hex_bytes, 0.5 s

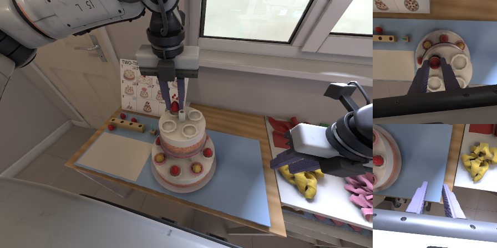R 264 328 138, 5 98 17, 96 0 -27, 36. L -36 253 303, 1 99 13, 100 1 -9, 29. Base. Camera 553, 0 75 66, 100 0 0

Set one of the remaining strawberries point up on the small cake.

800800800800800800B757F67FF86A800800800C07800800800
